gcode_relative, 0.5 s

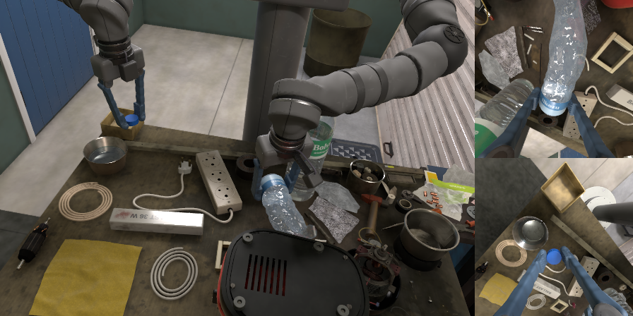R 412 -323 138, -1 7 -100, -80 60 6, 29. L 517 21 82, -20 -2 -98, 41 -91 -7, 56. Camera 1093 -38 648, -76 -3 -65, -12 99 9

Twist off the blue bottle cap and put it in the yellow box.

T1 G91 G1 X-89.1 Y-52.4 Z-38.4 A-3.0 B-0.2 C-6.3 S19.2
T2 G91 G1 X22.0 Y21.5 Z-40.8 A-2.8 B1.4 C-0.1 S48.3
